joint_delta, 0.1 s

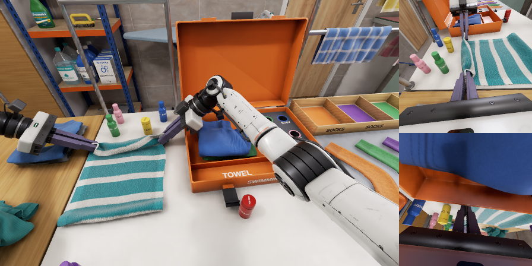R joints 64 -3 -34 37 -109 78 111, 618 79 831, 1 71 -71, -100 0 -1, 7. L joints 59 29 -4 31 70 -102 83, 601 307 832, 12 -79 -61, -99 -15 -1, 6. Torso joints 292. Base. Head -5 42. Camera 153 -7 1268, 74 -7 -67, -9 -100 0

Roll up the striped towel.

R483504530533482511497499 L497502508507509493497501 T501 B500500500
